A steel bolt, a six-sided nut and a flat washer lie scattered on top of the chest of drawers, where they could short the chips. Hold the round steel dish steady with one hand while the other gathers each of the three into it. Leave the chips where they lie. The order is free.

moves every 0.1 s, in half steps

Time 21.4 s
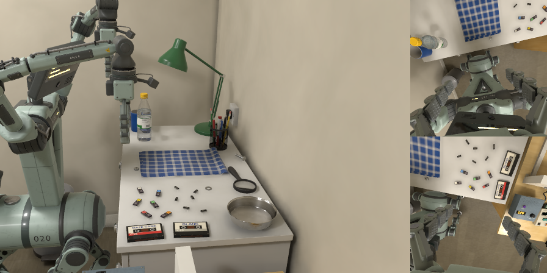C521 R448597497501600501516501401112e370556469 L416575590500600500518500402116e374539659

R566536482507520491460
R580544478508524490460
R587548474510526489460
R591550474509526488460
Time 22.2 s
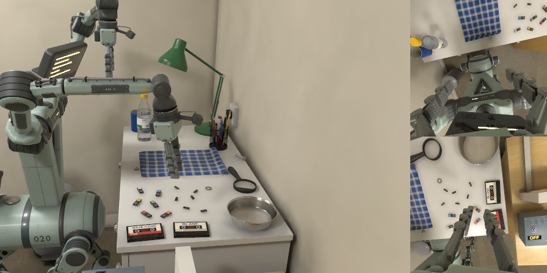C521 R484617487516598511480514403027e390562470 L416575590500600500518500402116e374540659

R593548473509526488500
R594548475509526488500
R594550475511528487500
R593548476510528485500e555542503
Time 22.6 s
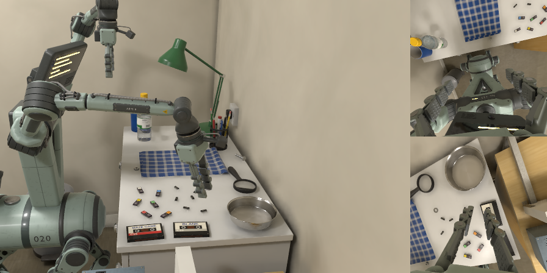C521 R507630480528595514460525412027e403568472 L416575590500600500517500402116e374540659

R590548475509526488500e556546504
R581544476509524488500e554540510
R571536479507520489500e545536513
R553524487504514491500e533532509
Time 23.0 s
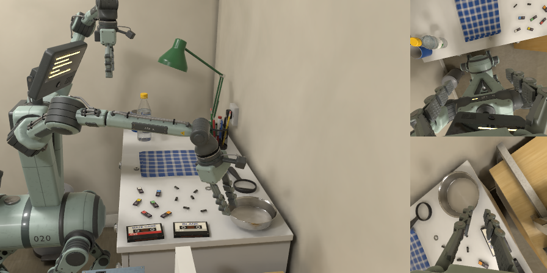C521 R524639476537592514449533421027e415578474 L416575590500600500518500402116e374539659

R533514492503510494500e520524502
R518508494502506496500e509514499
R509502499
R504500500
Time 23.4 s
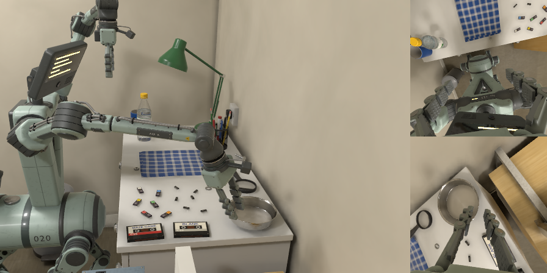C521 R527640475539591514447535423027e419581475 L416575590500600500517500402116e374539659

hold
hold
R501502502
R504514507
R508528514
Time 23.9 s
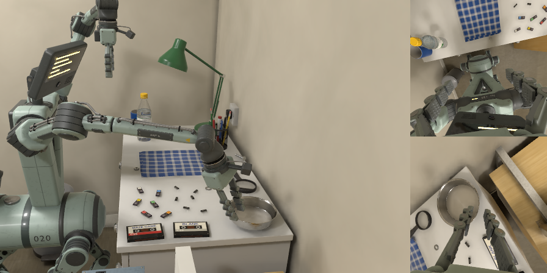C521 R528642476539591514447535423027e419582475 L416575590500600500518500402116e374539659

R513540514
R518546510
R516540507
R509526504
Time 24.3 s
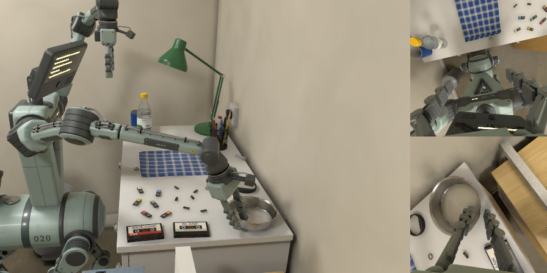C521 R531651478539591514447535423027e423585476 L416575590500600500518500402116e374539659

R504512502
R503504501
hold
hold
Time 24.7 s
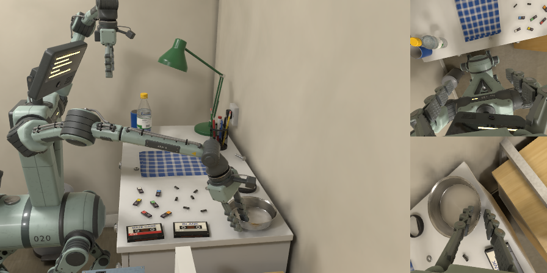C521 R532652478539591514447535423027e423586477 L416575590500600500518500402116e374539659

R500500500500502500473
hold
hold
hold
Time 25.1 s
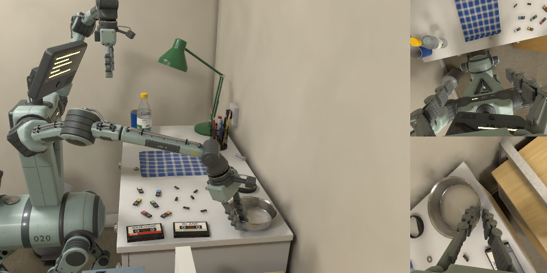C521 R532652478539591514446535423013e423586477 L416575590500600500518500402116e374539659

hold
hold
hold
hold
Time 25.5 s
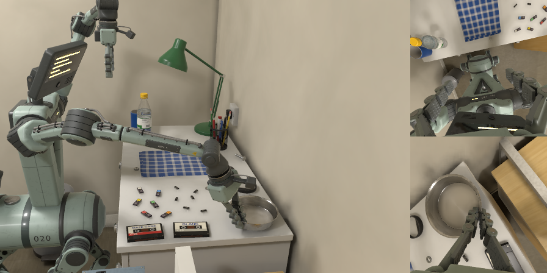C521 R532653478539591514446534423004e423586477 L416575590500600500518500402116e374539659

R500496500
R500486500
R500472500
R499458503
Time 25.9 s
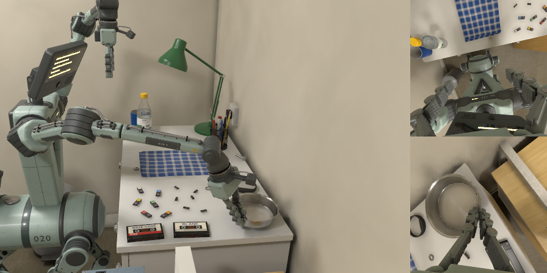C521 R532649478539591513446534423004e423585477 L416575590500600500518500402116e374539659

R500452500
R500460500
R500474500
R500486500
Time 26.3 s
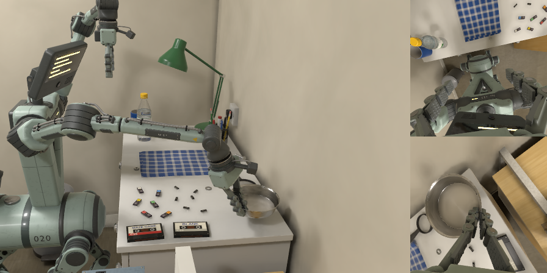C521 R532642478539591513446534423004e423583478 L416575590500600500518500402116e374539659

hold
hold
hold
R489498513503494498500 L513508502501500497460
R477498532503488498500 L528516504501498495460
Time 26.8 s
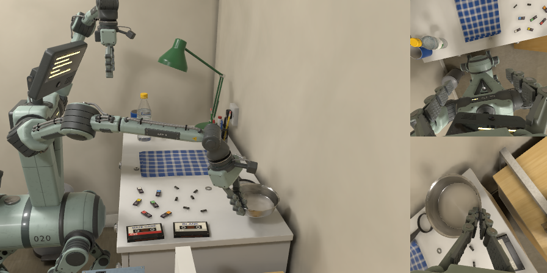C521 R531642479539591515448535422004e422583478 L417576590501600500518500402116e374539659

R462496555501480497500 L550530506502496492460
R448496574500472500500 L570540508504496486500e519506493
R439496587502468499500e462478478 L582548510505494485500e522508490
R434498590503466501500 L588550508506494483460e526510489
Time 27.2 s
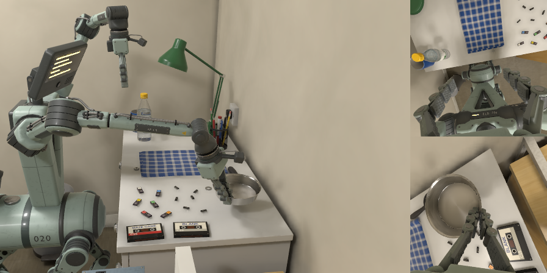C521 R521642494536591521463535414004e414578473 L431584591508600503521501402102e379541658

R435498591503464501500 L591552509505494481466e529510490
R435496591503464501500 L589552510505494481500e528512488
R434496592503466501500 L590552512505494481500e530514487
R434496592501466502500 L592552511506494483500e532514484
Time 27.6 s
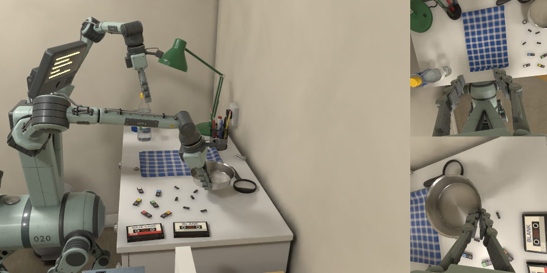C521 R506641514530591530487535407004e408576469 L451596594521597508526503403068e386544655

R435496591501464502500 L591550509506494483500e533514481
R435498591503464501500 L591552509505494481500e533518481
R435498591503466501500 L591552509505494481500e535520480
R435496591503466501500 L592550511505496481500e535522477
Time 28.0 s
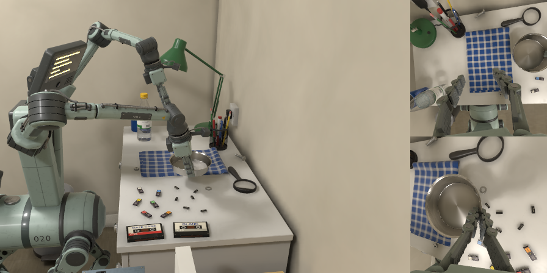C521 R492641534520591536512535407004e406573470 L471607596532594514530503405068e394548650

R435496591503466501500 L592550511505496481500e536524474
R435498587503466501500 L591550509503494482500e538528473
R446504574503468501500 L590550507503494482500e540530470
R459516557503474501500 L589552510505494481500
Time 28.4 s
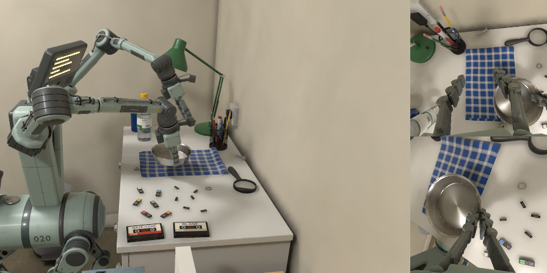C521 R479641552511591540535534413004e408571473 L491618598543589518535503406068e403555644

R474532539501486502500 L591552509506494483500
R486540520 L591550509506494483500e548550472
R495536507 L592550511505494481500e551562480
R498526501503500501500 L591552509505496481500e554572485
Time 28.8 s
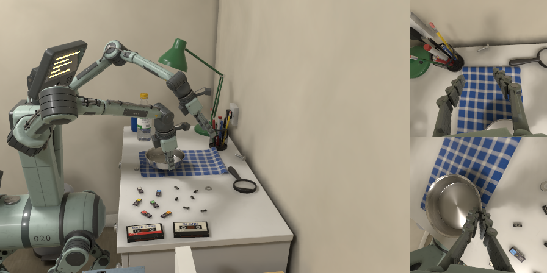C521 R475649558508591541540534415004e411572475 L511630600552582524539502408068e413566638

R499514498 L590550507505496481500e551580484
R500504500 L586548508505494481500e546582480
R500500500 L575540509504496484500e539578479
L562532507504496486500e527566479
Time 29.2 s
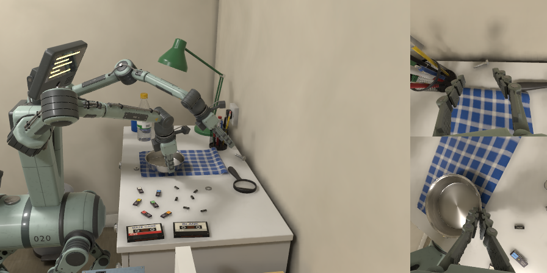C521 R475651558508591541540535415004e412573475 L529640602560574529543501410068e424584633

L542522505501498490500e518546483
L524512502500500493500e511528491
L513504502e506518499
L507502500e505512501
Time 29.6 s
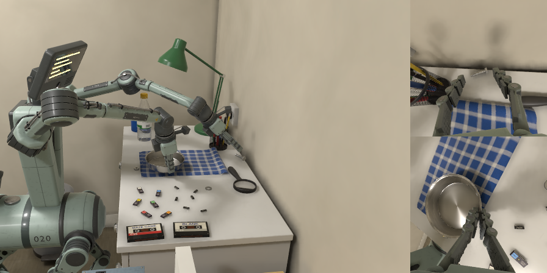C521 R475651558508591541540535415004e412573475 L535644602563571531544500410068e426592631

hold
hold
hold
hold
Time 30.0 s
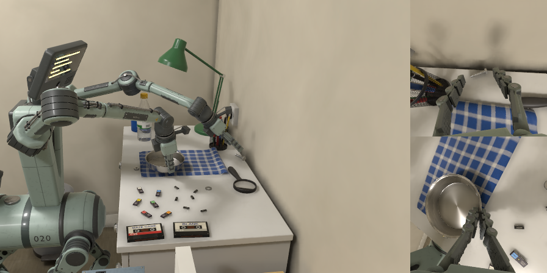C521 R475651558508591541540535415004e412573475 L536644602563571531544500410068e427592631

L504510502500496500500
L509522507
L515536510500494500500
L521542516502492499500
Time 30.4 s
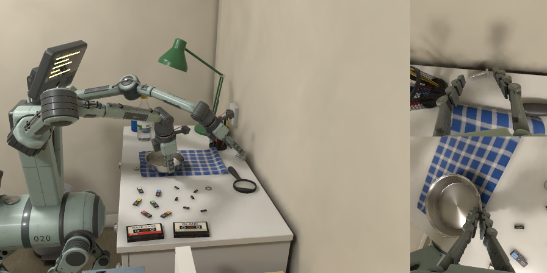C521 R475651558508591541540535415004e412573475 L538650604562571533547500412068e428597628

L521540513
L520532511500498500500
L515520510
L511514507
